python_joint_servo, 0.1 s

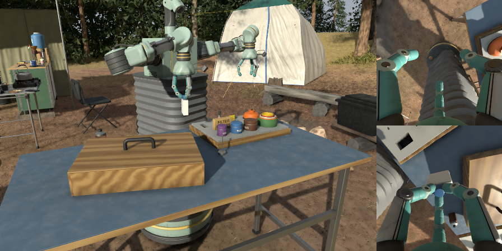R joints 87 55 -69 129 -129 133 -75, 376 -248 219, 0 0 -100, 18 -98 0, 14, tips 0 -16 146, 13 7 146, -13 7 146. L joints 113 83 -92 133 -121 130 -12, 302 386 241, 0 0 -100, 96 -28 0, 85, tips 0 51 147, 44 -26 146, -44 -25 147. Torso joints 356. Base. Camera 1194 -1056 462, -67 67 -32, 72 70 -2
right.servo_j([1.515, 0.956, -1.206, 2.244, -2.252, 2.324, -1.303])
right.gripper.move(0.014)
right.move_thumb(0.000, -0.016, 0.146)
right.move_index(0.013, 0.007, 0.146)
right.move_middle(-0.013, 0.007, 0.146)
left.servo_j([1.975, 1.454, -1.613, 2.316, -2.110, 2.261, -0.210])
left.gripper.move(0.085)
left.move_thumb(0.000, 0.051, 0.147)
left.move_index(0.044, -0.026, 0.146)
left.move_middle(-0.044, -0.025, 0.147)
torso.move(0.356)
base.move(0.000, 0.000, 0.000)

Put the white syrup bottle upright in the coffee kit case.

right.servo_j([1.505, 0.945, -1.192, 2.251, -2.244, 2.313, -1.292])
right.gripper.move(0.000)
right.move_thumb(0.000, -0.001, 0.138)
right.move_index(-0.006, -0.004, 0.134)
right.move_middle(0.006, -0.006, 0.134)
left.gripper.move(0.086)
